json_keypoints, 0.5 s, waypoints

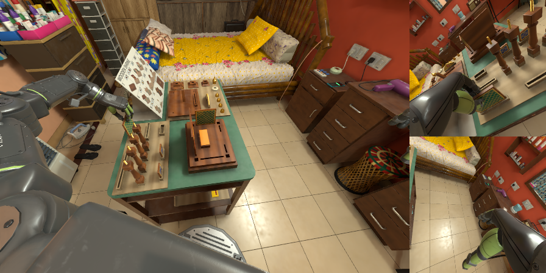R 409 -320 1118, 0 0 -100, 96 -26 0, 96, tips 15 -12 123, 21 106 124, 4 106 125, -13 107 122, -28 104 102. L 456 546 878, 0 -1 -100, -44 90 -1, 3, tips 16 -40 124, 21 -58 125, 4 -58 125, -10 -40 67, -21 -39 60. Base. Head 18 50. Camera 95 25 1354, 61 20 -77, 31 -95 0
{"right": {"points": [409.7, -319.9, 1238.3, 353.3, -304.3, 1118.6, 465.2, -335.0, 1118.1], "thumb": [14.9, -12.0, 123.1], "index": [21.1, 105.7, 124.2], "middle": [3.9, 106.3, 125.3], "ring": [-12.5, 106.7, 121.6], "little": [-28.1, 104.4, 102.2]}, "left": {"points": [456.5, 547.0, 997.6, 451.4, 556.2, 877.6, 461.5, 535.6, 877.7], "thumb": [16.3, -39.8, 124.4], "index": [21.3, -57.8, 125.2], "middle": [3.8, -57.5, 124.6], "ring": [-9.9, -40.2, 66.6], "little": [-21.4, -38.9, 60.0]}, "base": [0.0, 0.0, 0.000], "head": [0.314, 0.874]}

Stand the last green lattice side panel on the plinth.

{"right": {"points": [409.7, -319.7, 1238.3, 353.5, -304.1, 1118.5, 465.4, -334.7, 1118.2]}, "left": {"points": [456.6, 547.6, 1021.0, 452.1, 555.6, 900.9, 461.0, 537.5, 901.1], "thumb": [15.1, -50.0, 120.6], "index": [21.2, -51.1, 123.5], "middle": [4.6, -52.5, 122.6], "ring": [-10.8, -40.2, 66.1], "little": [-21.0, -39.0, 60.4]}, "base": [0.0, -0.1, 0.000]}
